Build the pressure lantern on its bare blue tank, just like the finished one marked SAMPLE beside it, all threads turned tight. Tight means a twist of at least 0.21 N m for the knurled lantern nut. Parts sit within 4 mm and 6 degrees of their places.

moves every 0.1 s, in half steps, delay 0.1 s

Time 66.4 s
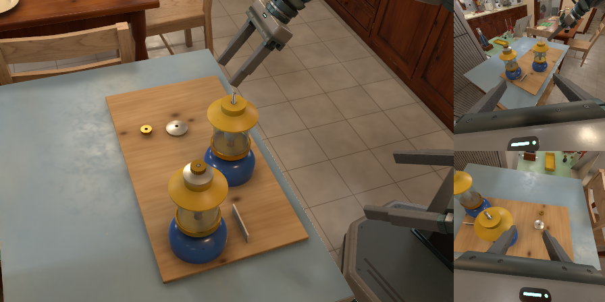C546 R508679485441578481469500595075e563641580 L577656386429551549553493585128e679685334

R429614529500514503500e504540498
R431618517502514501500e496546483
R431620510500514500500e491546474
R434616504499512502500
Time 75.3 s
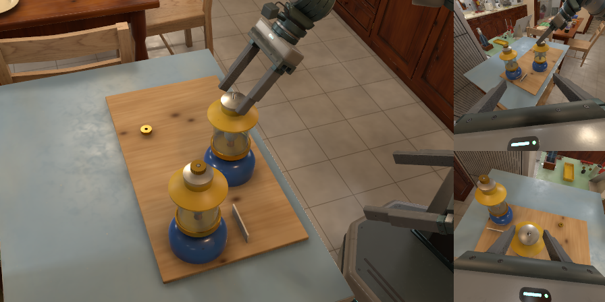C546 R513670453443578472456500590076e551640554 L577656386429551549553493585128e679685335

R534454516
R534450516
R521460512
R492476506501502498500
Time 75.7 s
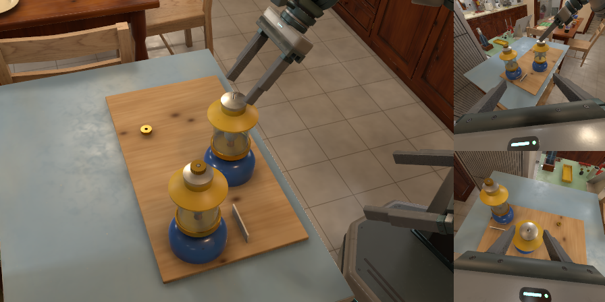C546 R518663456443577472456500590076e551637555 L577656386429551549553493585128e679685335

R455488501501506498500
R422500502500510500497
R402512511500512500500
R394532526499514502494
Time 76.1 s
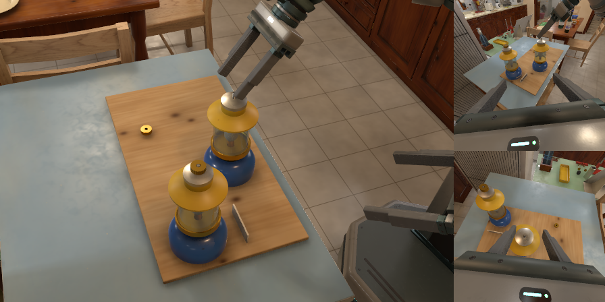C546 R507663456443578475460500592073e551637553 L577656386429551549553493585128e679685335

R397552542500514503500
R405572554500514503492e511528530
R417588561500514503500
R425594565499512502494
